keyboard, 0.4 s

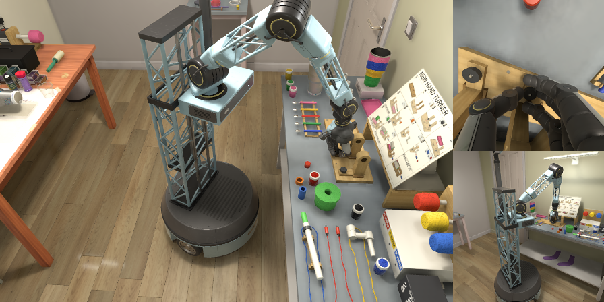R 477 1081 1074, 16 99 6, -27 -2 96, 21, tips 0 -20 174, 30 -2 172, 0 24 179, -30 -2 172. Base. Camera 1132, -2 70 71, 100 3 0

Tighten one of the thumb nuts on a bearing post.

> a1 f1 e20 x16 middle 0 -2 0
